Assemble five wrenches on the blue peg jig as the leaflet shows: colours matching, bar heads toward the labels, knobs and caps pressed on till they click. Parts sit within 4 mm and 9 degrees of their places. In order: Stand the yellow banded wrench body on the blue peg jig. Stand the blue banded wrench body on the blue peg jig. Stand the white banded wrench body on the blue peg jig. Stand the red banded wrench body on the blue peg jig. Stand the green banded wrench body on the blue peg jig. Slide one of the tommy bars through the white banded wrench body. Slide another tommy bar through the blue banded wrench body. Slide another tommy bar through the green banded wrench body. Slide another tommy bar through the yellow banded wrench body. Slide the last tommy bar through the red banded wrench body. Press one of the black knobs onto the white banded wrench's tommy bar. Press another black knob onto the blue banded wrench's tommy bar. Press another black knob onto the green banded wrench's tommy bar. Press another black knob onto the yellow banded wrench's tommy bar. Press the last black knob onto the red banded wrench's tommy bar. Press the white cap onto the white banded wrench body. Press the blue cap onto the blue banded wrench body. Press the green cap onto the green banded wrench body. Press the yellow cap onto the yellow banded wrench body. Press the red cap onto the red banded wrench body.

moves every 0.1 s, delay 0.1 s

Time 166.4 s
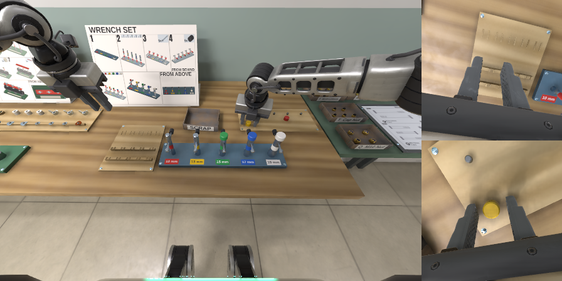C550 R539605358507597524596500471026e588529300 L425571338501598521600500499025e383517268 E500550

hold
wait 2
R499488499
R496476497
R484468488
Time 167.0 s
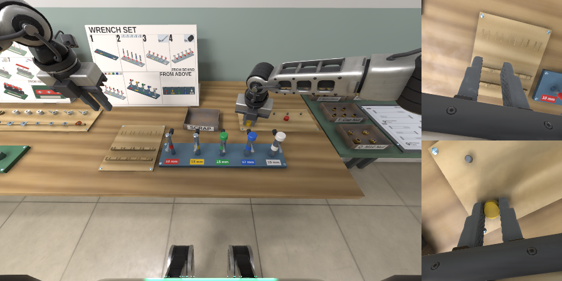C550 R539603357507597524596500471020e588529300 L425571338501598521600500499025e383517268 E500550

R471466478e491477502
R460466470
R457469467
R456471466500500500500
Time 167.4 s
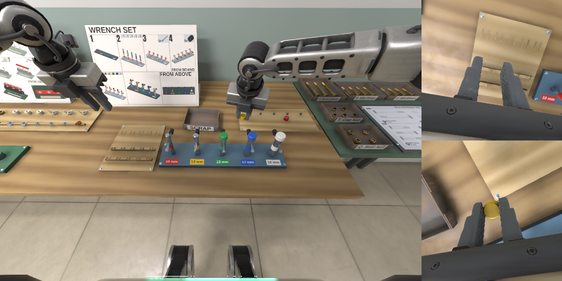C550 R526588347507597525596500471020e583518301 L425571338501598521600500499025e383517268 E500550

R455471467
R453475465
R453482464
R456491466
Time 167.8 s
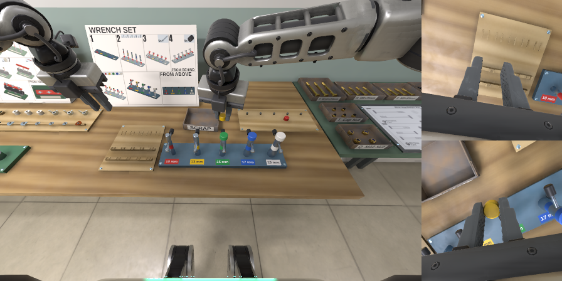C550 R509577335507597525596500471020e574513303 L425571338501598521600500499025e383517268 E500550

R461499471
R473507481
R486511490
R496509496
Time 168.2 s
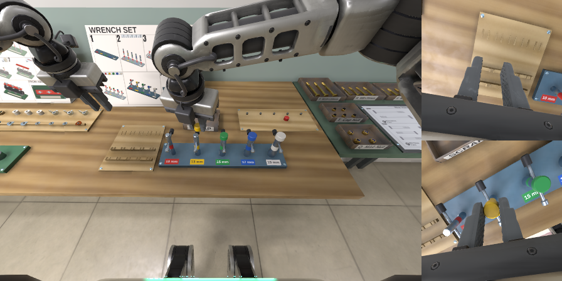C550 R493576323508596525596500471020e560511304 L425571338501598521600500499025e383517268 E500550

hold
hold
hold
R500504500
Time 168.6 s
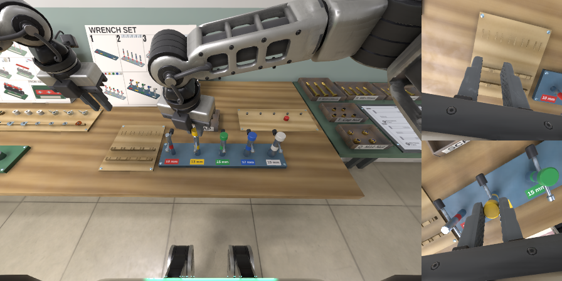C550 R492578321507597525596500471020e559512304 L425571338501598521600500499025e383517268 E500550

R500507500
R500509500
R500510500
R500511500
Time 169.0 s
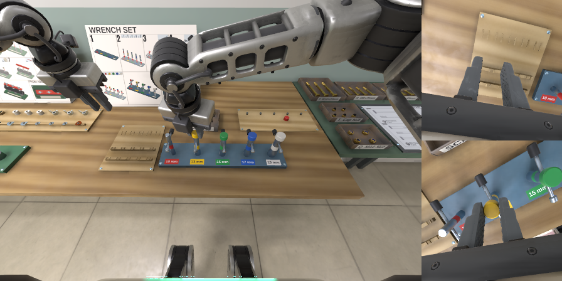C550 R492581321507597525596500471020e559514305 L425571338501598521600500499025e383517268 E500550

R500510500
hold
hold
R500504500
R500500499
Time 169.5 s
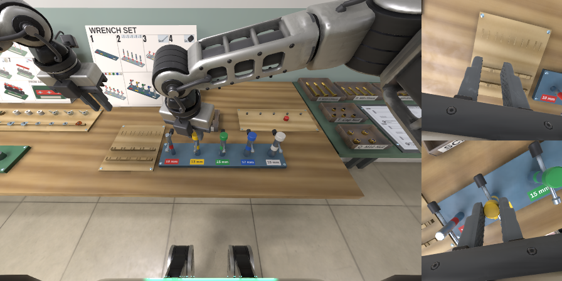C550 R492583322507596525596500471020e558515305 L425571339501598521600500499025e382517268 E500550

hold
R500500500
hold
hold
R500500500500500500516
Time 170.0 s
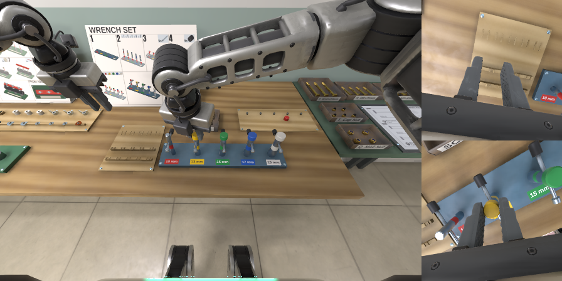C550 R492583321507597525596500471020e558515305 L425571338501598521600500499025e383517268 E500550

hold
hold
hold
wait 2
R500489500
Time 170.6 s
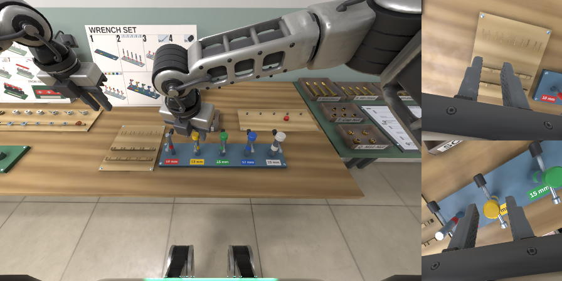C550 R492583321507597525596500471036e558515305 L425571338501598521600500499025e383517268 E500550

R503478501500500500497
R518476509
R535481518
R547490524
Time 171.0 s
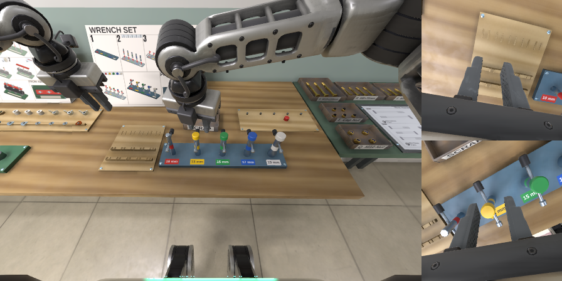C550 R499574325507597525596500471033e566511304 L425571338501598521600499499025e383517268 E500550

R552496526e545499491
R554500527e545500488
R555501528
R555504527
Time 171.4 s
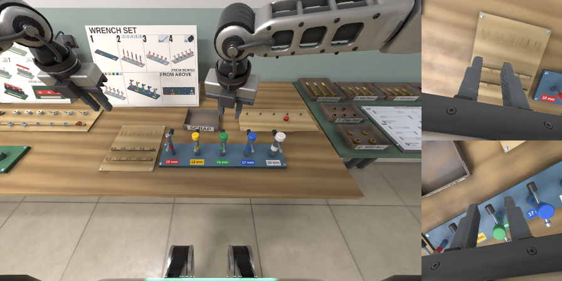C550 R519573335507597525596501472033e581511300 L425572338501598521600499499025e383517268 E500550

R554507527
R553512527
R552517526
R550522525
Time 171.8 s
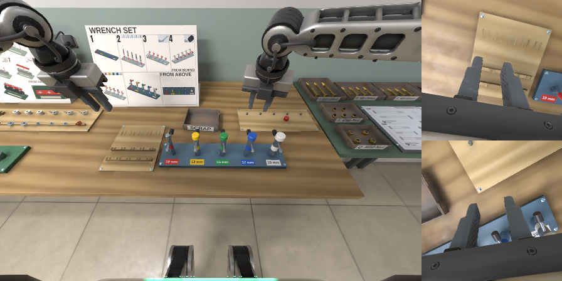C550 R544578348507597525596500472033e599517293 L425572338501598521600499499025e382517268 E500550

R550525525
R549527524
R548526524
R544524522e506512497
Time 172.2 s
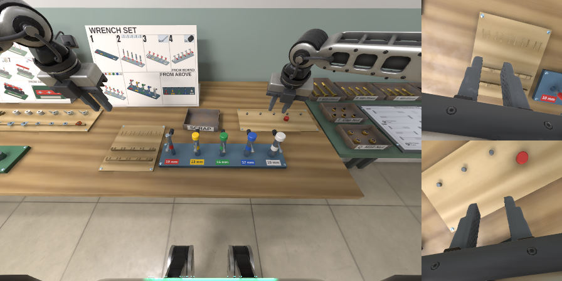C550 R565589358507597525596500471033e605524289 L425572338501598521600500499025e382517268 E500550

R538521519e504509497
R528515514e501507500
R519510510
R509504505
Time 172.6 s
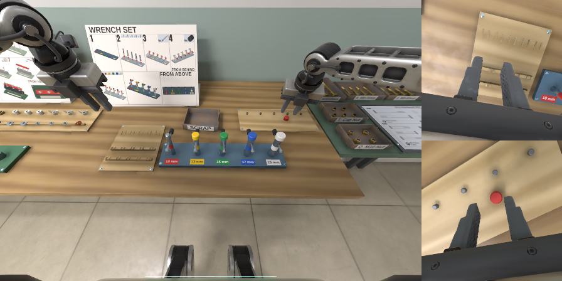C550 R577596364507597525596500471033e606526288 L425571338501598521600500499025e382517268 E500550

hold
hold
hold
R500509500
R499518500
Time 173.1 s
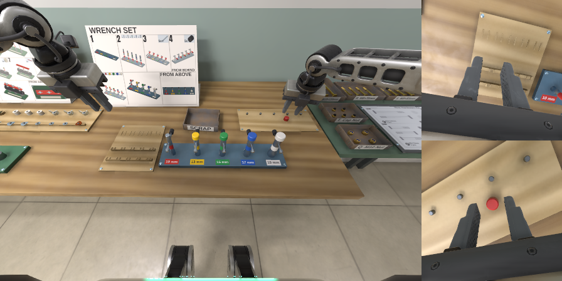C550 R579598365507597525596500471033e606528289 L425572338501598521600500499025e383517268 E500550

R499522500
R499518500
R499510499
R499503500
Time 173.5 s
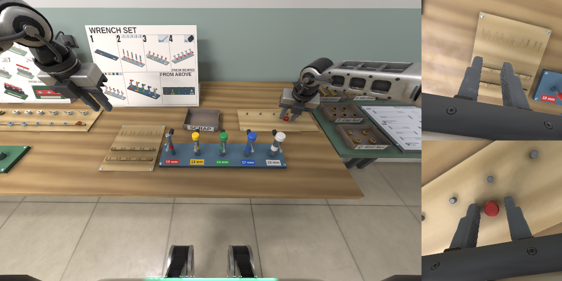C550 R578605365507597525596500471033e605531289 L425572338501598521600500499025e382517268 E500550

R500500500
hold
R500500500500500500467
hold
hold
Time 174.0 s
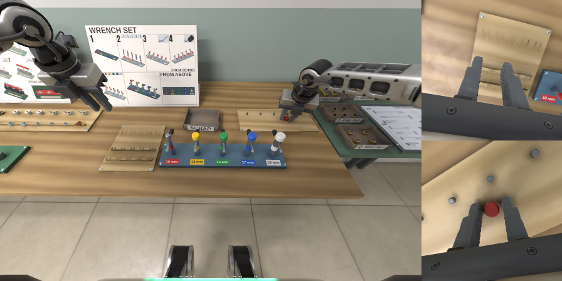C550 R578605365507597525596500471018e605531289 L425572338501598521600500499025e382517268 E500550

hold
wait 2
R499488500
R496477498
R479473492
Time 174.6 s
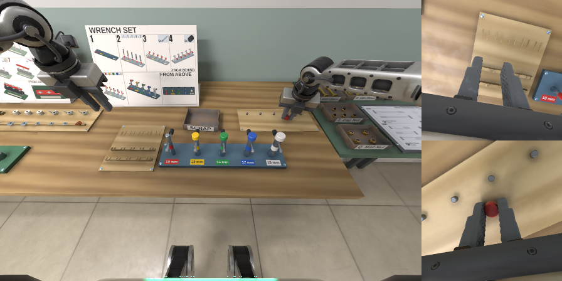C550 R578602365507596525596500471018e605530289 L425572338501598521600500499025e382517268 E500550

R461477484
R449479480
R445482478
R444484477e480486513
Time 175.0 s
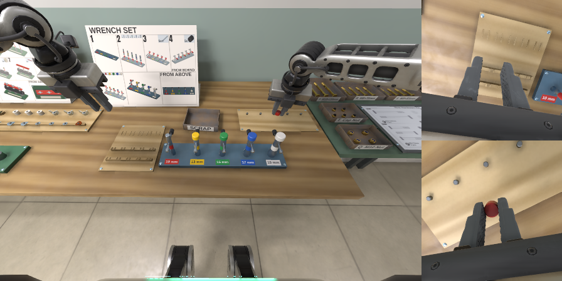C550 R558591357508596525596500471018e603524291 L425572338501598521600500499025e383517268 E500550

R444485477
R444484477
R444484477
R443484477
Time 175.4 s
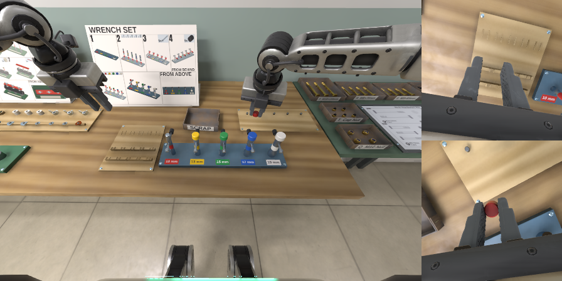C550 R534584347508596525596500471018e592518297 L425571338501598521600500499025e382517268 E500550

R443485477
R444484477
R444485477
R443487477
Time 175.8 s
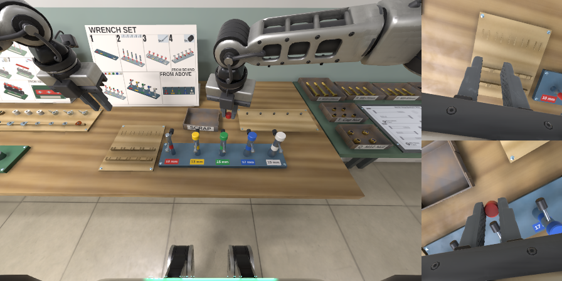C550 R513578338508596525596500471018e579515302 L425571338501598521600500499025e383517268 E500550

R442490477e449492506
R442494477e448493502
R443497477
R448500479
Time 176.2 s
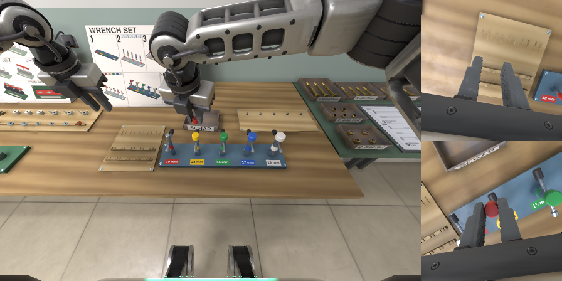C550 R489575329508597525596500471018e558512304 L425571338501598521600500499025e383517268 E500550

R455502482
R470508488
R484511493
R494509498
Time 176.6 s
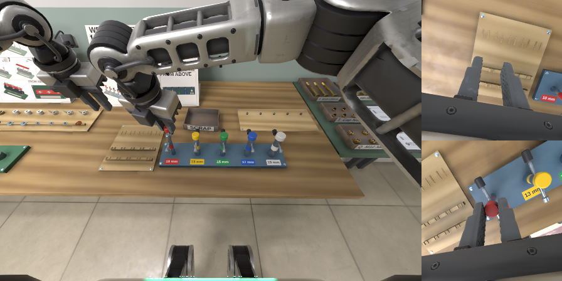C550 R472577322508597525596500471018e539514302 L425571338501598521600500499025e383517268 E500550

hold
hold
hold
R501503500
R500507500
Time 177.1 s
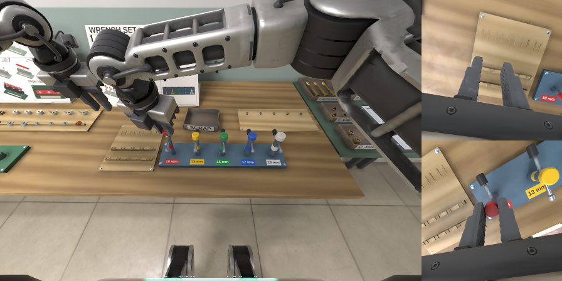C550 R472578322507597525596500471018e539515303 L425571338501598521600500499025e383517268 E500550

R500510500
R500510500
R500510500
R500509500
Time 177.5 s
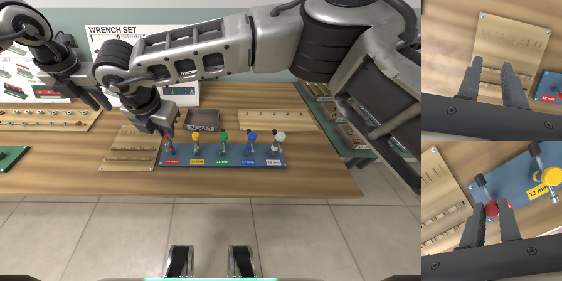C550 R472582322507597525596500471018e539517303 L425571338501598521600500499025e383517268 E500550

R500508500
R500507500
R500504500
R500500500
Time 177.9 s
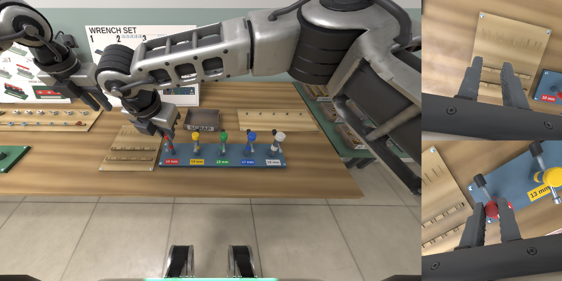C550 R472583322507596526596500471018e538517303 L424571339501598521600500499025e382517268 E500550

hold
hold
R500500500500500500516
hold
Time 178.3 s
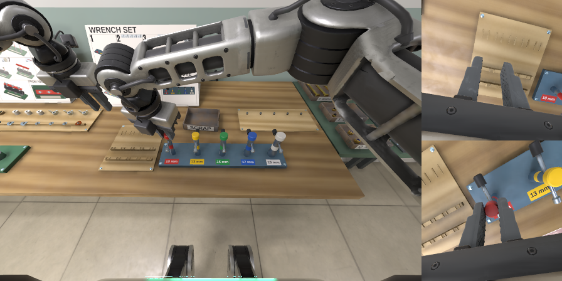C550 R472583322507597525596500471018e538517303 L425571338501598521600500499025e382517268 E500550

hold
hold
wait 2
R500488499
R503475498499499500500
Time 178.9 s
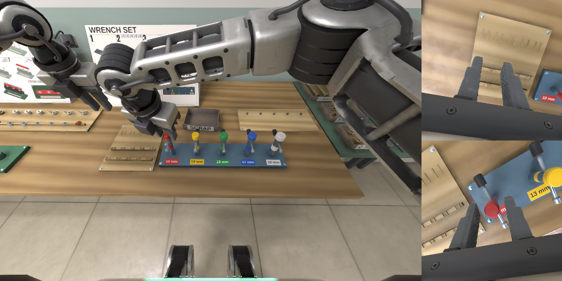C550 R472582322508597525596500471034e538517303 L425571338501598521600500499025e383517268 E500550

R517465494497496500500
R533463488494492500500
R545464483493489501500
R549467481492488501500
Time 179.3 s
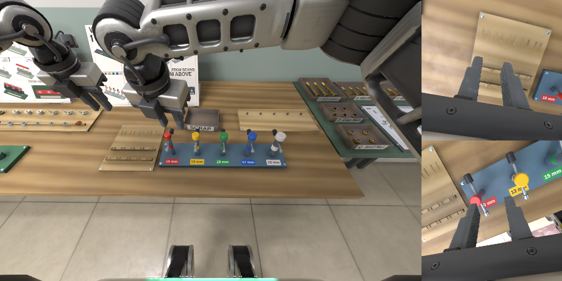C550 R481568318505598520598499479034e547510303 L425571338501598521600499499025e383517268 E500550

R548471481492488501500
R543475483493489501500
R532482487495492500500
R521488492496495500500
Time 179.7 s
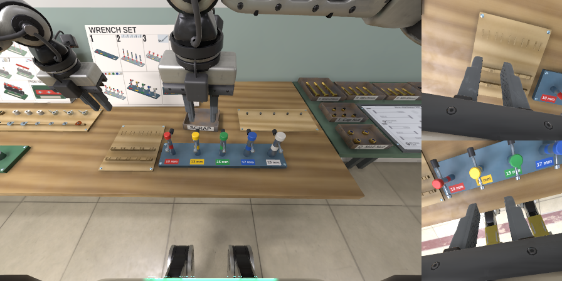C550 R500556311500599511600500496034e570506302 L425571338501598521600499499025e382517268 E500550

R510494496
hold
hold
R500500500
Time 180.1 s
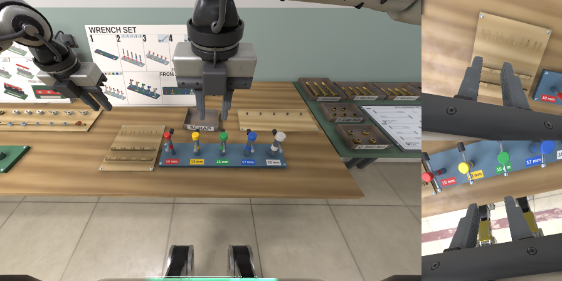C550 R504554309500600509600500499034e576506300 L425571338501598521600500499025e382517268 E500550

hold
hold
hold
hold
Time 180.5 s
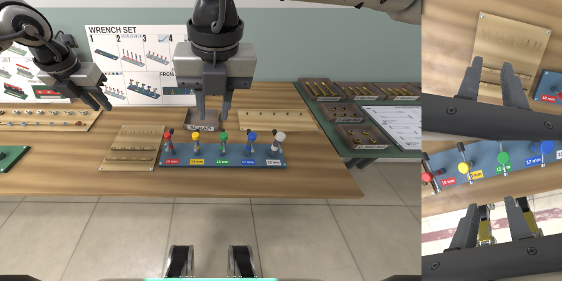C550 R504554309500600509600500499034e575506300 L425571338501598521600500499025e383517268 E500550

hold
hold
hold
hold
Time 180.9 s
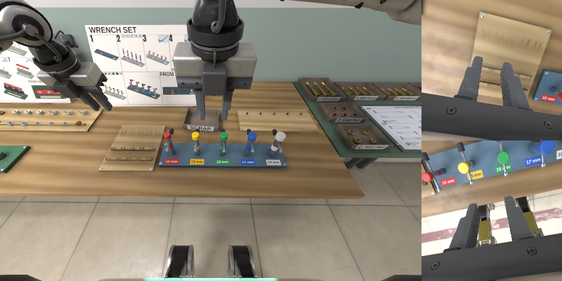C550 R504554309500600509600500499034e575506300 L425571338501598521600500499025e383517268 E500550

done
